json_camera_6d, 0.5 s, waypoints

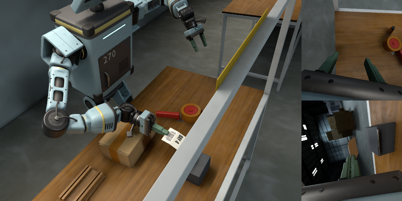R 64 139 1030, 84 40 -36, -3 70 72, 0. L 297 -317 1430, 44 87 21, -74 49 -46, 70. Base. Camera 967, -10 -76 -65
{"right": {"position": [0.064, 0.139, 1.030], "rotation": [-0.536, 0.592, -0.602, -0.032, 0.698, 0.715], "gripper": 0.000}, "left": {"position": [0.297, -0.317, 1.430], "rotation": [0.501, -0.043, -0.864, -0.743, 0.491, -0.455], "gripper": 0.070}, "base": [0.000, 0.000, 0.000]}

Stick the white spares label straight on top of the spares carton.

{"right": {"position": [0.061, 0.139, 1.030], "rotation": [-0.536, 0.593, -0.601, -0.030, 0.698, 0.715], "gripper": 0.000}, "left": {"position": [0.294, -0.318, 1.429], "rotation": [0.500, -0.044, -0.865, -0.742, 0.493, -0.454], "gripper": 0.070}, "base": [-0.055, -0.045, -0.039]}
